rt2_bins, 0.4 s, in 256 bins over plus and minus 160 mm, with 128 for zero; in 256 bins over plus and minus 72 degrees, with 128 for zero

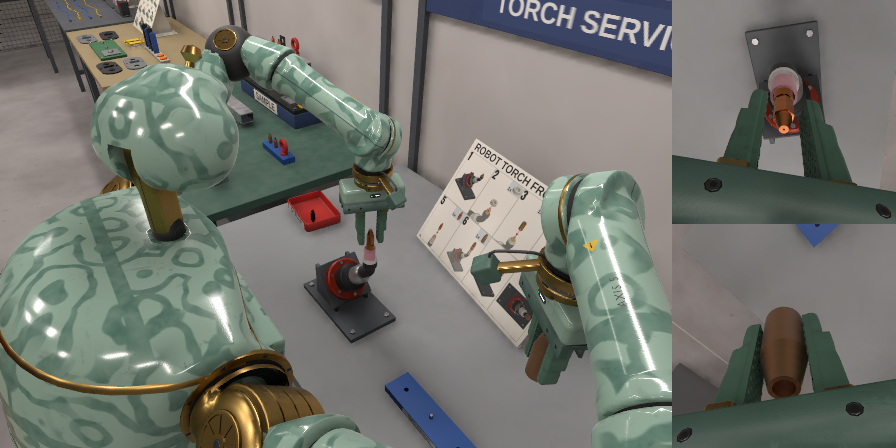R 394 -311 1160, 0 1 -100, 50 87 1, 29. L 440 94 1070, -1 1 -100, -93 37 1, 26. Base. Camera 5 -498 1626, 42 69 -58, 84 -54 -3

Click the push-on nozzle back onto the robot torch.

0 128 128 128 128 128 128 212 128 128 128 128 128 124 255 128 128 128
